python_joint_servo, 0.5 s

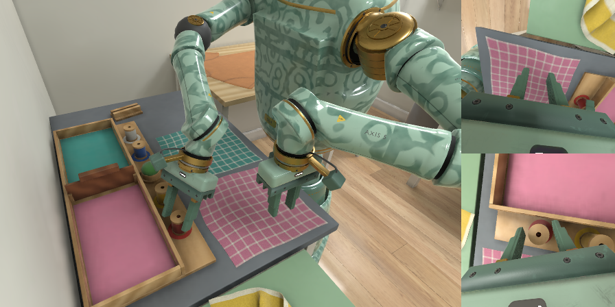R joints 94 -23 -113 55 -127 66 -132, 533 202 53, 41 19 -89, 40 -92 -1, 50. L joints 63 77 -63 136 113 -109 3, 345 311 107, -1 0 -100, 100 1 -1, 33. Torso joints 275. Base. Camera 639 601 545, -40 -68 -61, -88 48 4
right.servo_j([1.642, -0.395, -1.966, 0.959, -2.211, 1.148, -2.300])
right.gripper.move(0.050)
left.servo_j([1.094, 1.338, -1.098, 2.381, 1.970, -1.899, 0.055])
left.gripper.move(0.033)
torso.move(0.275)
base.move(0.000, 0.000, 0.000)

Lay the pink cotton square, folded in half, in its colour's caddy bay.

right.servo_j([1.768, -0.352, -1.920, 1.140, -2.212, 1.306, -2.042])
right.gripper.move(0.047)
left.servo_j([1.027, 1.359, -1.116, 2.411, 1.857, -1.819, 0.035])
